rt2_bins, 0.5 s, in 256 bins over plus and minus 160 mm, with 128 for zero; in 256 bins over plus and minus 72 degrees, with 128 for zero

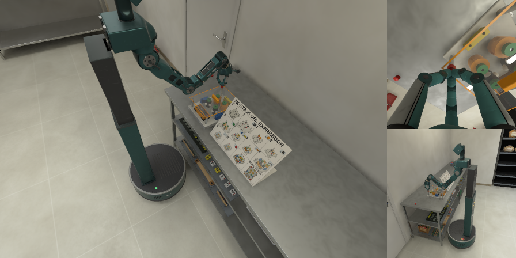R 596 29 144, 1 0 -100, -94 -34 -1, 0, tips 0 -8 153, 7 4 152, -6 4 152. Base. Camera -99 -847 1005, 29 54 -79, 90 -44 3

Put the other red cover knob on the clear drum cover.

0 143 173 142 130 126 135 193 128 117 128 138 134 128 118 134 128 128 128 128
